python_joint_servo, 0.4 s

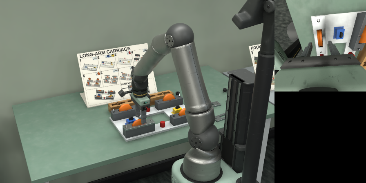R joints 62 13 -16 124 5 42 98, 129 -384 95, 0 -1 -100, 1 -100 1, 56. Torso joints 466. Base. Camera 704 950 959, -35 -82 -45, -92 40 -3
arm.servo_j([1.089, 0.236, -0.280, 2.172, 0.092, 0.740, 1.706])
arm.gripper.move(0.056)
torso.move(0.466)
base.move(0.000, 0.000, 0.000)

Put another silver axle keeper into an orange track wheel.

arm.servo_j([1.221, 0.160, -0.370, 2.201, 0.080, 0.788, 1.470])
arm.gripper.move(0.060)
